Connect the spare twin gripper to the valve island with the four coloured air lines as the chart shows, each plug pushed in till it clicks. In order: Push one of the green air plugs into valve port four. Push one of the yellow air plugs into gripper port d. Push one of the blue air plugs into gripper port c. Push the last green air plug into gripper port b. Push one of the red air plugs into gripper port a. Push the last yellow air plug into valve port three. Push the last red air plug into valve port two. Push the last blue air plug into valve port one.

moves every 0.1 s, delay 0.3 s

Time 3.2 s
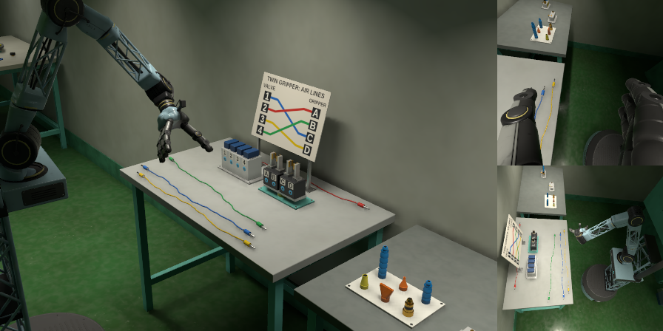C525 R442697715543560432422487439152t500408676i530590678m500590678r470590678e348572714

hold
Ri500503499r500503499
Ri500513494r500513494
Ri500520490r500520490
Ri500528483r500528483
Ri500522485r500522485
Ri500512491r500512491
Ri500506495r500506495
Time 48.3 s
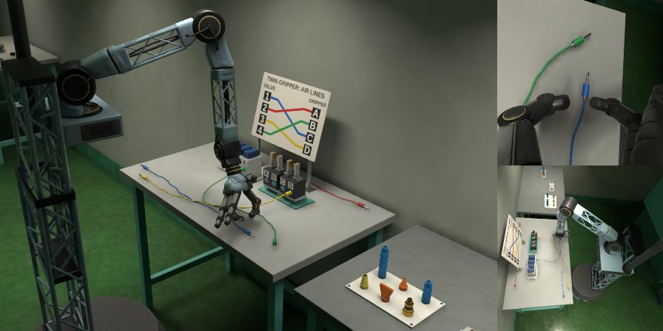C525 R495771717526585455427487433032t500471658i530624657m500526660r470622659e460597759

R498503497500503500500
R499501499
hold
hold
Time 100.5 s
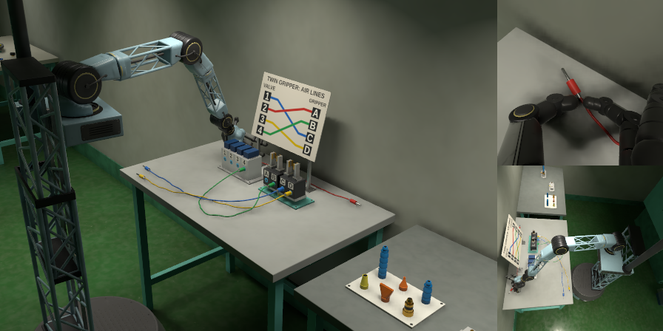C525 R488779913535577553590488459007t500485658i530623659m500515660r470625657e431630820

R483501496499485501500
R482500497498482501500
R483500497498480501500
R484499499498479501500
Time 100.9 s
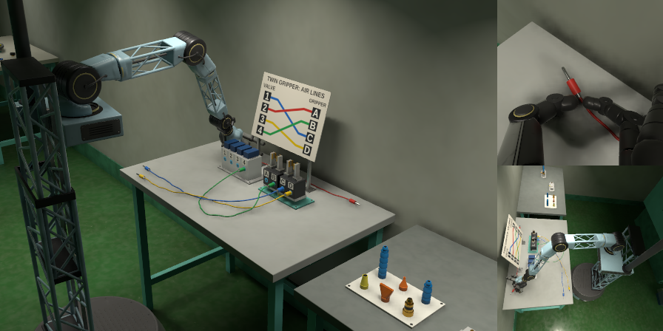C525 R484779912528578556594488469006t500485658i530625657m500514660r470625657e435629816

R487500498498479501500
R489500498498479501500
R489499498498479501500
R490499499499478501500
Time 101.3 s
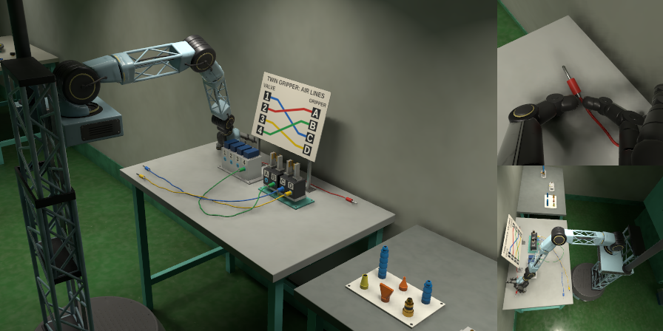C525 R477780911515580558599487493006t500485658i530625657m500514660r470625657e446632804

R491499499499479501500
R492500498498479501500
R491499499498479500500
R491500499499480500500
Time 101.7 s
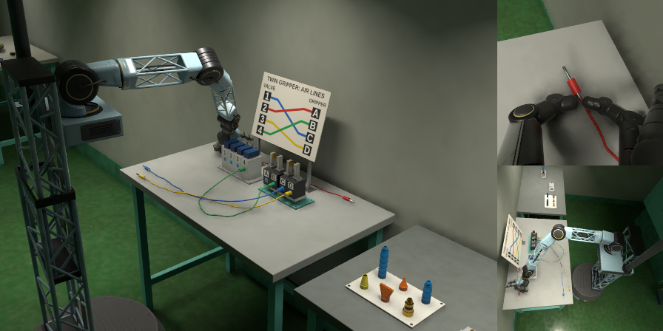C525 R472780910495582557596487527006t500485658i530625657m500514660r470625657e455641791

R492500499499483500500
R494500499499486500500
R495500500499490500500
R497500499499493500500t500498500m500501500
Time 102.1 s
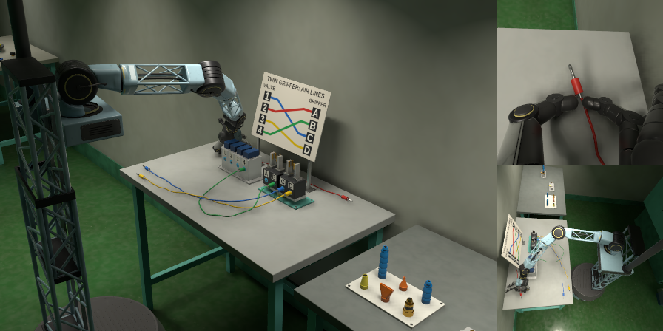C525 R468779910480584551584487553006t500485658i530625657m500514660r470625657e458652784

R498499500t500495500m500505500
R499498500t500491500m500510500
R500498500500500500500m500508500
Rm500504500
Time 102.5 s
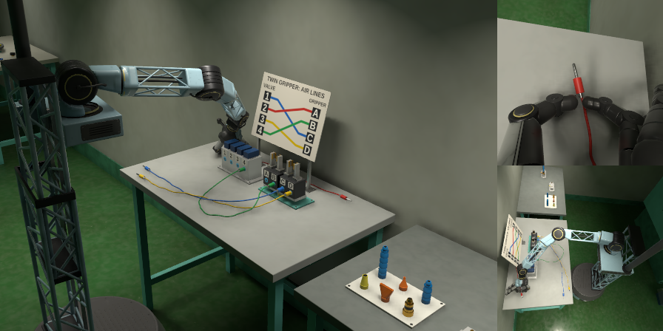C525 R466779909474585547576488564007t500484658i530625657m500514660r470625657e457656784

hold
hold
hold
hold
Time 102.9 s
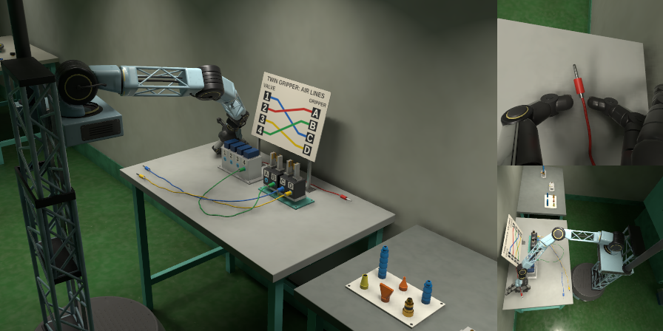C525 R466779909474585547576488564023t500476658i530625657m500522660r470625657e457656785

hold
R499500501500499500500
R499499501501498499500
R498499503501497498500
R498499504502495498500e499506499
R497500505502494498500e499511500
R498501504502494498500e499510500
R498500504502494498500e498505502
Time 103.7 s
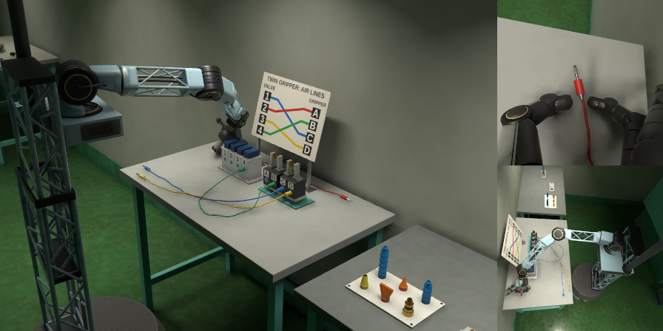C525 R466779910474585547574487566024t500475658i530625657m500522660r470625657e457656785

R497500504502495498500
R498502503502497499500
R499504501
R501505500
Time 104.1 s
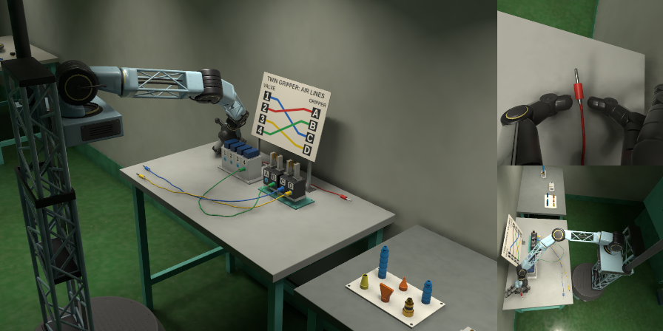C525 R465779911472584546568483571024t500475658i530625657m500522660r470625657e456660785

R500500500
hold
hold
hold
